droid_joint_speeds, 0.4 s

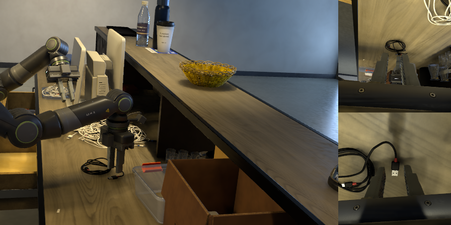R joints 57 -6 50 3 -104 169, 658 -66 39, 0 0 -100, 48 -88 0, 30. L joints 31 39 103 80 -102 -41, 534 249 173, 17 -62 -77, 97 26 0, 20. Torso joints 676. Camera 406 -1380 600, 29 92 -27, 96 -27 9

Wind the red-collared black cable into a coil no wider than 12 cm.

[-0.02, -0.01, -0.15, -0.01, 0.16, -0.01, 0.78, 0.00, 0.00, 0.00, 0.00, 0.00, 0.00, 0.82, 0.000]
